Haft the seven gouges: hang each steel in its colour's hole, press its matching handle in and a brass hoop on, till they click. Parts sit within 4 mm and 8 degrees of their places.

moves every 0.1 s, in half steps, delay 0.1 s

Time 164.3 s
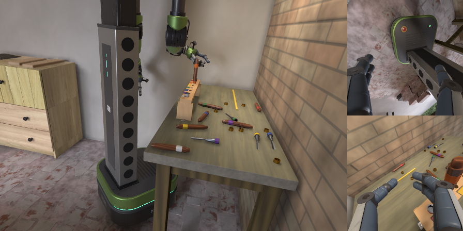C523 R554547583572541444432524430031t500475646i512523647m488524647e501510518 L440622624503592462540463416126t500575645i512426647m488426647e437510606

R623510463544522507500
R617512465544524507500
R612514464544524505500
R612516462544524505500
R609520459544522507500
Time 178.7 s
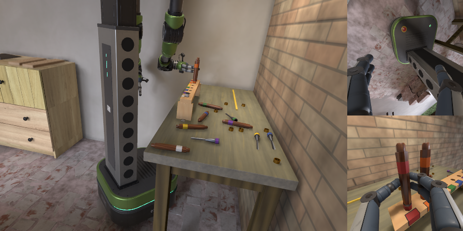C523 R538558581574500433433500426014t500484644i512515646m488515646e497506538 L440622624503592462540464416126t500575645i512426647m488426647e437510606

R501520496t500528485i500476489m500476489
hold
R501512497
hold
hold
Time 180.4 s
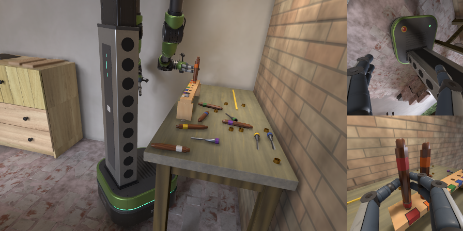C523 R538558581574500433433500426014t500484644i512515647m488515646e497506538 L440622624503592462540463416126t500575645i512426647m488426647e437510606

Rt500499500i500501500m500501500
Rt500497500i500502500m500502500
R499502498t500497500i500503500m500503500
R498500501t500492500i500509499m500509499
R492498507t500492501m500508500
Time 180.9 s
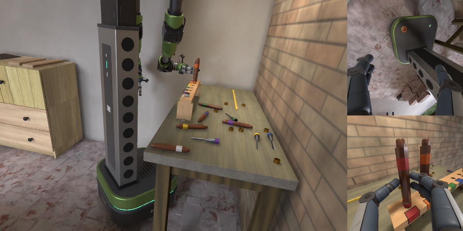C523 R538560581574500433433500426021t500480645i512518647m488518647e497505540 L440622624503592462540463416126t500575645i512426647m488426647e437510606

R484496516t500495501i500506500
R478490530506502504500
R476486543513506508500
R490482554525512513500
R506480557533516517500
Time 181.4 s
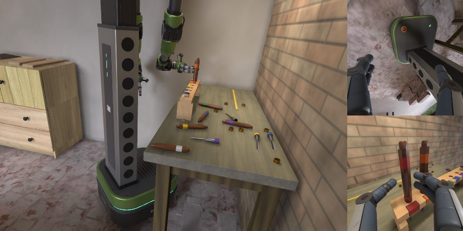C523 R536559584574501433433500426035t500473646i512526647m488526647e495504544 L440622624503592462540464416126t500575645i512426647m488426647e437510606

R525480553540518519500
R535480545542518520500
R549484535542516520500
R560490523542516520500
R571500505542514520500
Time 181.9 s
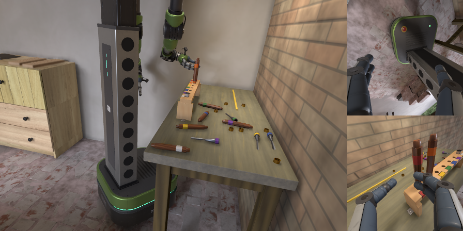C523 R539556596563529428424509436036t500473646i512526647m488526647e498503547 L440622624503592462540463416126t500575645i512426647m488426647e437510606

R580506489542514520500
R589512469543514518500
R590516454543514518500
R586518441543516518500
R578518435543516516500
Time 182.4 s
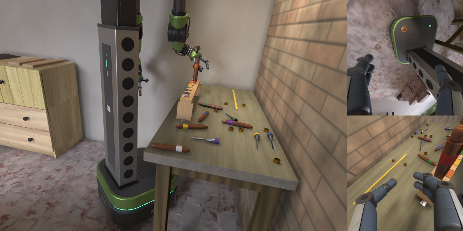C523 R555558594550557435416514448036t500473646i512526647m488526647e504506538 L440622624503592462540463416126t500575645i512426647m488426647e437510606

R566518431543520516500
R555518430541522516500
R548520434539526517500
R548520439537528518500
R549522442535530516500
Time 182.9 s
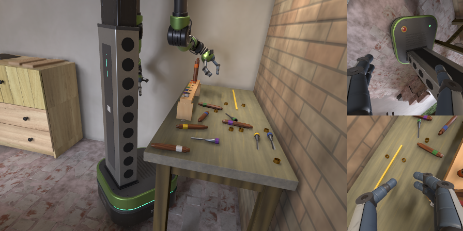C523 R568563582533580449408516465036t500473646i512526647m488526647e506509523 L440622624503592462540464416126t500575645i512426647m488426647e437510606

R551526448535530516500
R550534446534530514500
R549542442536530514500
R544552435537530511500
R541558430539530511500
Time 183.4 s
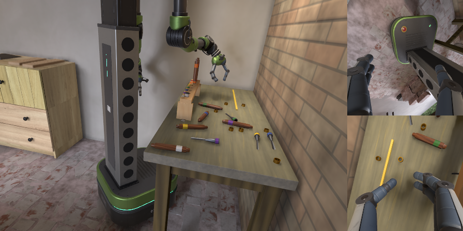C523 R578569572514593465401511488036t500473646i512526647m488526647e505510517 L440622624503592462540464416126t500575645i512426647m488426647e437510606

R540564426538530509500
R538566427538530509500
R535570432535530506500
R529570440533528504500
R520564456524520503500
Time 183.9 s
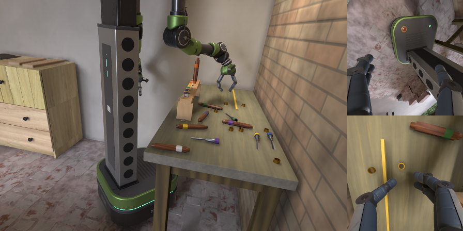C523 R586582559502599489401503511036t500473646i512526647m488526647e502510512 L440622624503592462540464416126t500575645i512426647m488426647e437510606

R510554472515512501500
R504534486
hold
hold
hold
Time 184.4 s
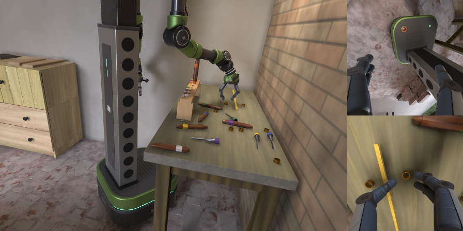C523 R589592553500600500402500521036t500473646i512526647m488526647e502510512 L440622624503592462540464416126t500575645i512426647m488426647e437510606

R499500498
hold
R499504498
R497512499
R497524499
R498534501
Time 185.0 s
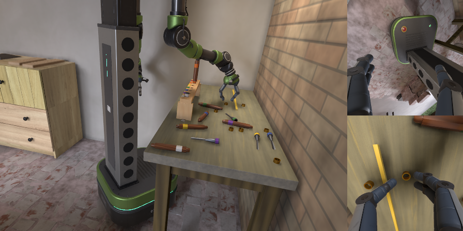C523 R589593553500600500402500520036t500473646i512526647m488526647e503510512 L440622624503592462540464416126t500575645i512426647m488426647e437510606

R498538501
R500532500
R499522498
R499512498
hold
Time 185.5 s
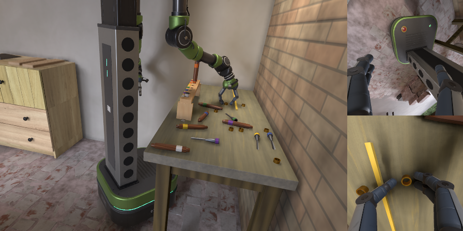C523 R589600553500600500402500520036t500473646i512526647m488526647e505510514 L440622624503592462540464416126t500575645i512426647m488426647e437510606

hold
Rt500509500i500491500m500491500
Rt500512500i500488500m500488500
Rt500512500i500487500m500487500
Rt500507498i500495498m500495498
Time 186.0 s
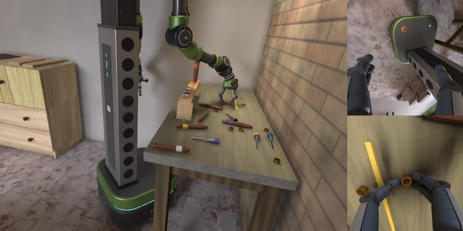C523 R589600554500600500402500520020t500481646i512518647m488518647e505510514 L440622624503592462540464416126t500575645i512426647m488426647e437510606

Rt500518492i500486494m500486494
R495504497t500521490i500484493m500485493
Rt500522489i500482493m500483493
Rt500523487i500479491m500482492
hold
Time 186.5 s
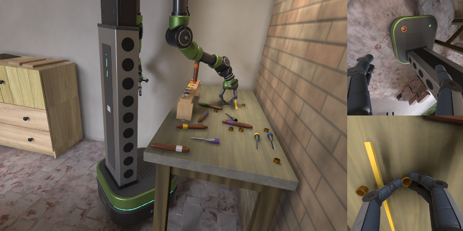C523 R589600554500600500402500520010t500487644i512515646m488513645e505510514 L440622624503592462540464416126t500575645i512426647m488426647e437510606

Rt500523488
Ri500478491m500482492
Rt500523488m500481492
R497498497i500478490
R497486497m500482492
R497468499
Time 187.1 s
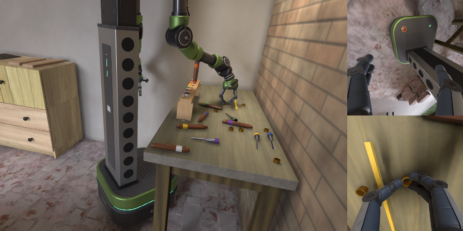C523 R589600554500600500402500520009t500487643i512515646m488512645e505510514 L440622624503592462540464416126t500575645i512426647m488426647e437510606

R501436508501500497500
R500408519503498495500
R498388534505496490500
R493378544506494487500t500522489
R485374553508494487500
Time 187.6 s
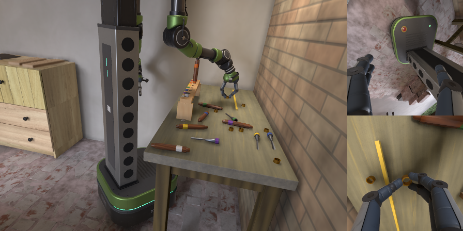C523 R589588556502600501402502520009t500487643i512515646m488512645e501510512 L440622624503592462540464416126t500575645i512426647m488426647e437510606

R476372556509492489500
R463374556508492491500
R451378556508490493500
R435384552505490496500
R422390546504488501500
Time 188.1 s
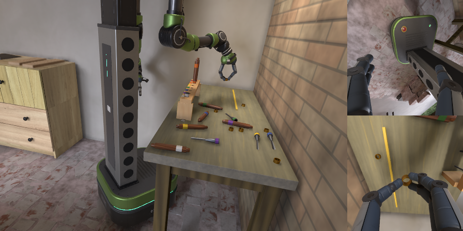C523 R584563567510599507402509515009t500487643i512515646m488512645e497510508 L440622624503592462540464416126t500575645i512426647m488426647e437510606

R414394540505488503500
R405400532504488505500
R398406522504486507500
R390412512501486510500
R382428493496484514500
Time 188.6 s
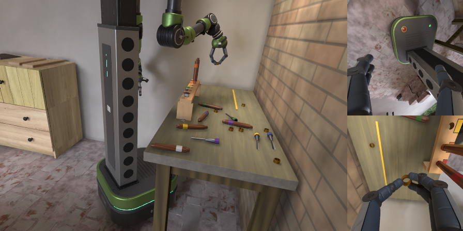C523 R567542575509599510401508507009t500487643i512515646m488512645e495509503 L440622624503592462540464416126t500575645i512426647m488426647e437510606

R379448476491486518500
R382472460487486519500
R394494450483488518500
R421510456484490516500
R447520466
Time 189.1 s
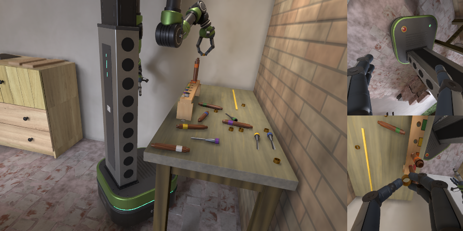C523 R544532571498600505400499497009t500487643i512515646m488512645e494508495 L440622624503592462540464416126t500575645i512426647m488426647e437510606

R472520479494496506500t500521490m500483492
hold
hold
hold
hold
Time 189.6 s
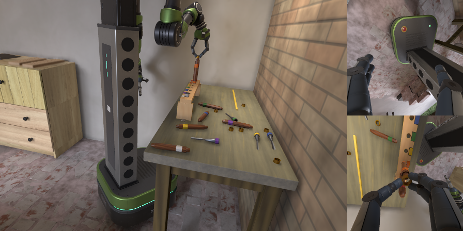C523 R537535567494600500400494494009t500487644i512515646m488512645e493507490 L440622624503592462540464416126t500575645i512426647m488426647e437510606

R499504498498500501500
R499510498496500499500
R499516498
R497518499t500516493i500483493m500487495
R497520499t500506498i500494498m500496498
R499520498t500499500i500501500m500501500
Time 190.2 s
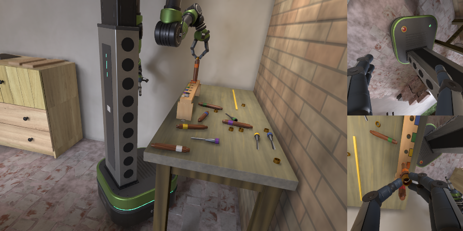C523 R537537566494600498400494494010t500487644i512515646m488512645e493507490 L440622624503592462540464416126t500575645i512426647m488426647e437510606

R499516498t500498500i500502500m500502500
Rt500497500i500503500m500503500
Rt500497500i500504500m500504500
Rt500490500i500509500m500511500
Rt500491501i500507500m500509501
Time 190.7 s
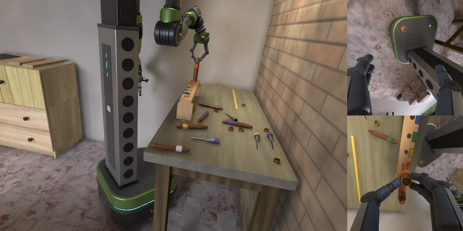C523 R537540566494600498400494494017t500483644i512519646m488516646e493507489 L440622624503592462540464416126t500575645i512426647m488426647e437510606

Ri500504500
hold
R499496498
R497482497m500501500
R497466497t500503500i500497500m500496500
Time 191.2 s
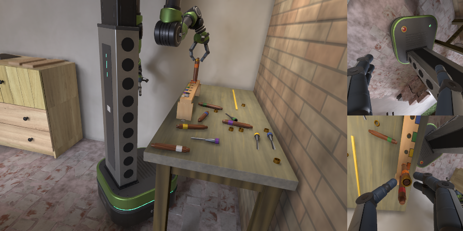C523 R537540566494600498400494494034t500474645i512525646m488525646e493507489 L440622624503592462540464416126t500575645i512426647m488426647e437510606

R497468497t500511500i500489500m500488500
Rt500511500
Rt500511500i500489500m500489500
Rt500503499i500497499m500497499
Rt500513495i500490497m500490496
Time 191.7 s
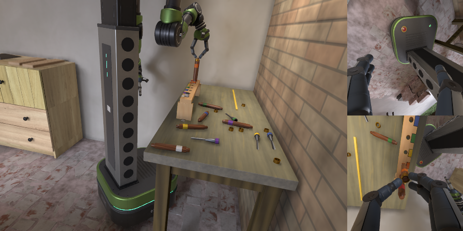C523 R537535566494600498400494494010t500486645i512514646m488513647e493507490 L440622624503592462540464416126t500575645i512426647m488426647e437510606

Rt500501500i500499500m500499500
Rt500509497i500493498m500493498
Rt500496503i500501502m500502502
Rt500503499i500497499m500498499
Rt500495503i500502502m500503502
R499508498
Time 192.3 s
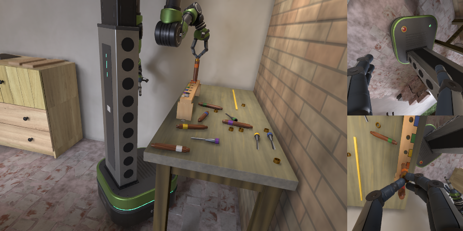C523 R537535566494600498400494494000t500492644i512508645m488508645e493507490 L440622624503592462540464416126t500575645i512426647m488426647e437510606

R499518498
R499528498t500499500
R499530498
R499530496
R499528496
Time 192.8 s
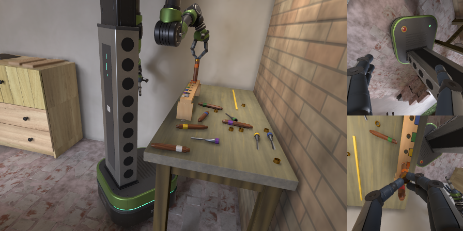C523 R537537566495600499400494494004t500489645i512510647m488510645e493507490 L440622624503592462540464416126t500575645i512426647m488426647e437509606

Rt500499501m500502502
Rt500502500i500497499m500500501
Rt500506498i500494498m500497500
Rt500508497i500491497m500494499
R499522496t500509496i500490496m500493499 L502498499
R499512496t500510496i500489495m500493498
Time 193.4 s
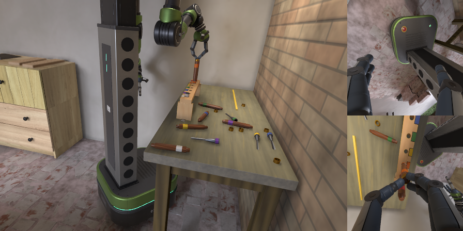C523 R537537566495600499400495494003t500490644i512510647m488510644e493507489 L440622624503592462540464416126t500575645i512426647m488426647e437510606

R499506498m500492498
R501500497t500511496
R499490498i500488495
R499476498i500488495
R517460495502502499500t500506498i500490496m500501501
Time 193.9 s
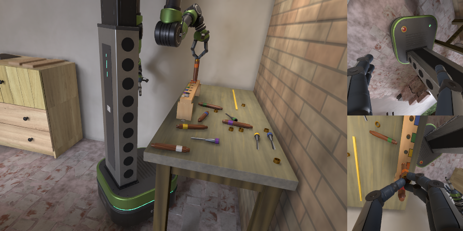C523 R537537566494600498400494494000t500492643i512511647m488504643e493507490 L440622624503592462540464416126t500575645i512426647m488426647e437510606

R550450486507506496500t500501500i500494497m500505502
R583466476509510495500t500499500i500496498m500507502
R608498470508512493500t500492501i500504499m500512503
R616538469504512492500t500484502i500514501m500517503
R617568471502512493500t500483502i500517501m500516502
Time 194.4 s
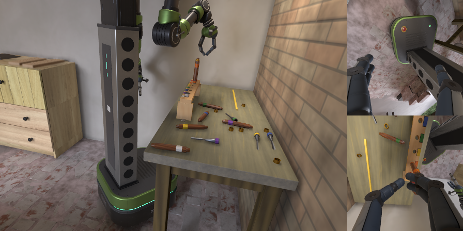C523 R550531563496600502400496499007t500488644i512511646m488512646e491508494 L440622624503592462540464416126t500575645i512426647m488426647e437510606

R611588473500512494500
R608596476501512496500t500494500
R608598478499512496500
R608600478499512496500
R607600480498512494500
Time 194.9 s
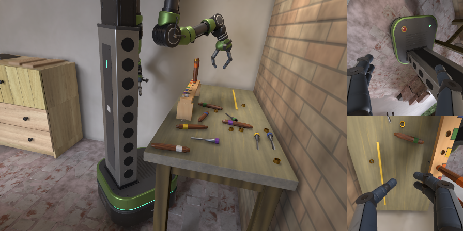C523 R572548559499600503400498507036t500473646i512526647m488526647e491509502 L440622624503592462540464416126t500575645i512426647m488426647e437510606

R607602480498510494500
R605602481498510494500
R605602481499510496500
R606600483497510499500
R606598485497510499500
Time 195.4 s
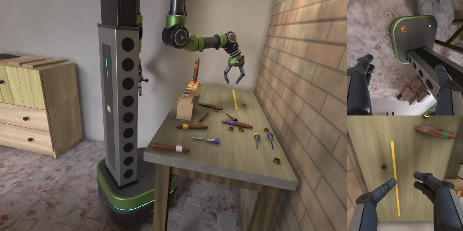C523 R594568555501600502401501515036t500473646i512526647m488526647e501510511 L440622624503592462540464416126t500575645i512426647m488426647e437510606

R605598487498508501500
R599596487498508501500
R578588488
R551572490
R525552494
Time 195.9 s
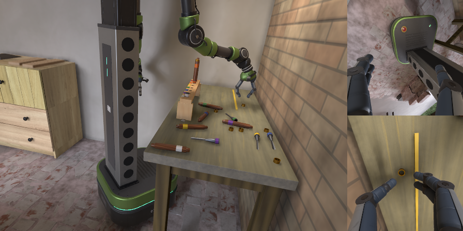C523 R613587553500600500402500520036t500473646i512526647m488526647e519508520 L440622624503592462540464416126t500575645i512426647m488426647e437510606

hold
hold
hold
hold
hold
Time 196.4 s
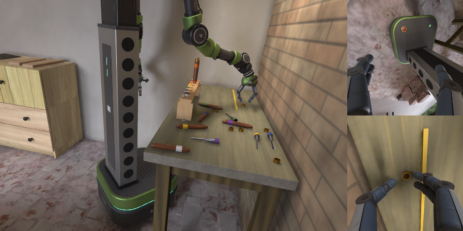C523 R615592552500600500402500520036t500473646i512526647m488526647e524506522 L440622624503592462540464416126t500575645i512426647m488426647e437510606

hold
hold
R498498501
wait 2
R498508501500502500500
R498518501
R498530501
R498538501
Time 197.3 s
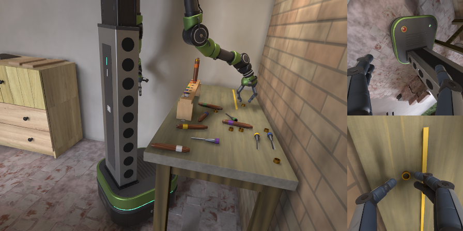C523 R615593553500600500402500521036t500473646i512526647m488526647e525506523 L440622624503592462540464416126t500575645i512426647m488426647e437510606

R497536499
R497528499
R497516499
hold
hold
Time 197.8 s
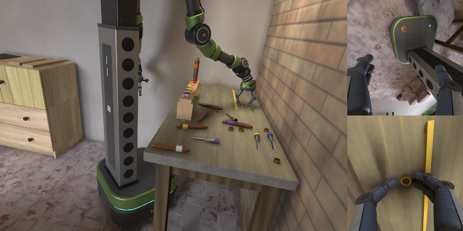C523 R615600553500600500402500521036t500473646i512526647m488526647e528505524 L440622624503592462540464416126t500575645i512426647m488426647e437510606

Rt500505500i500496500m500495500
Rt500512500i500488500m500488500
Rt500512500i500488500
Rt500503500i500498500m500498500
Rt500513495i500490497m500490497
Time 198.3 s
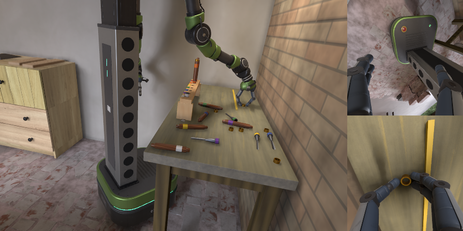C523 R615600553500600500402500521023t500479646i512520647m488520647e528505524 L440622624503592462540464416126t500575645i512426647m488426647e437510606

Rt500523489i500483493m500482493
Rt500527486i500478491m500478491
Ri500477490
Rt500522488m500482492
Rt500521489m500483492
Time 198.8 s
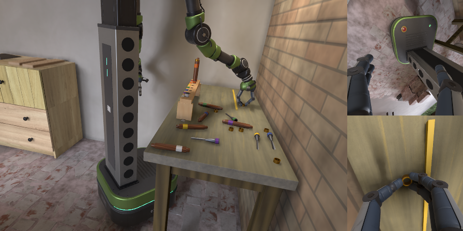C523 R615600553500600500402500521009t500488643i512516646m488512645e528505524 L440622624503592462540464416126t500575645i512426647m488426647e437510606

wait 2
R499488498
R497470499t500520490i500478491m500484493
R489442504
R474420510500498500500
R448408521502494499500
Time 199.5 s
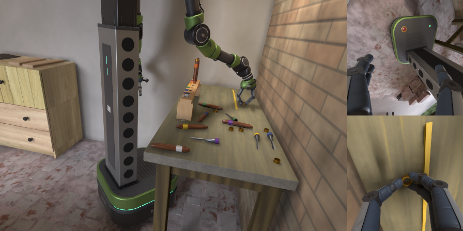C523 R615596553500600500402500521009t500488643i512516646m488512645e526506523 L440622624503592462540464416126t500575645i512426647m488426647e437510606

R428406529502490499500
R412406534504488499500
R407406536504490501500
R406406534504490501500t500519491i500478490m500485493
R407406536503490501500
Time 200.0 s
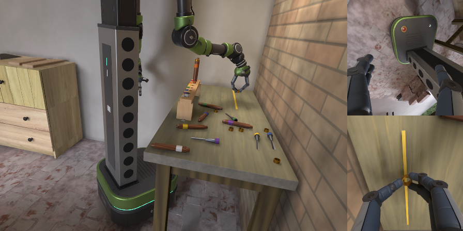C523 R602578558501600501401501516009t500488643i512516646m488512645e510509517 L440622624503592462540464416126t500575645i512426647m488426647e437510606

R407406536503488501500
R407406536503488503500
R405406537503490503500
R405408539501490504500
R405408539501490504500
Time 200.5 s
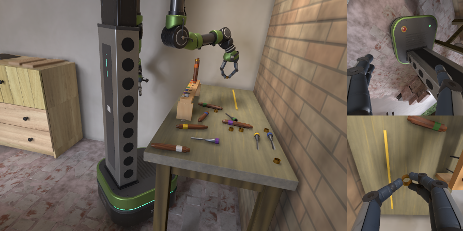C523 R584559566501600503400500508009t500488643i512516646m488512645e500510510 L440622624503592462540464416126t500575645i512426647m488426647e437510606

R408406540501490504500
R408406540501492504500
R408406540501492504500
R401418540499492504500
R393434538498490507500
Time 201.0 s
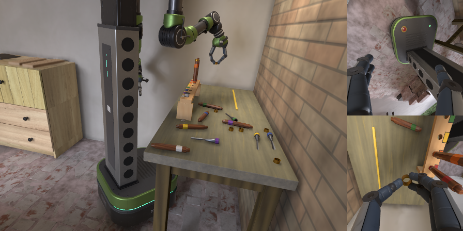C523 R565541574499600504400499502009t500488643i512516646m488512645e498510506 L440622624503592462540464416126t500575645i512426647m488426647e437510606

R388458536496490508500
R391480528494490508500
R414502519494492506500
R439514511
R466516505
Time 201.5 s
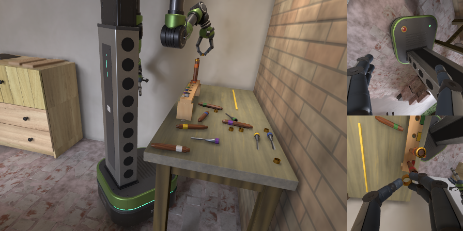C523 R544533580495600501400495496009t500488643i512516646m488512645e499510505 L440622624503592462540464416126t500575645i512426647m488426647e437510606

hold
hold
R499500498501500502500
hold
hold
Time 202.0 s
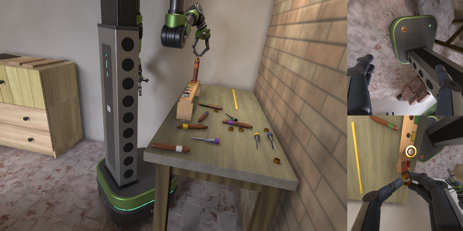C523 R540535581494600500400494495009t500488643i512516646m488512645e499509504 L440622624503592462540464416126t500575645i512426647m488426647e437510606

Rt500518492i500477489
R499502498
R499506496497500499500
R499512496
R499516496
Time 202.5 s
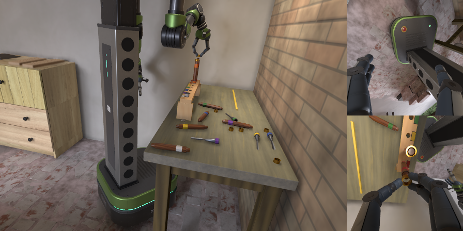C523 R540535581493600500400493495010t500487644i512515646m488512645e499509505 L440622624503592462540464416126t500575645i512426647m488426647e437510606

R499520498497500499500t500510496i500489496m500493497
R499522498t500501500i500499500m500499500
R499520498t500499500i500501500m500501500
Rt500498500i500503500m500503500
Rt500497500i500503500m500504500
